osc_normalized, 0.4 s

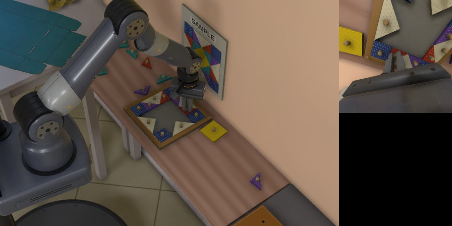R 562 69 28, 0 0 -100, -77 64 0, 9. Base. Camera -40 -1082 1496, 28 59 -76, 90 -43 -1

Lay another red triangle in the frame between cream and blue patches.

[-0.002, -0.002, 0.000, 0.000, 0.000, 0.000, 0.56, 0.000, 0.000, 0.000]
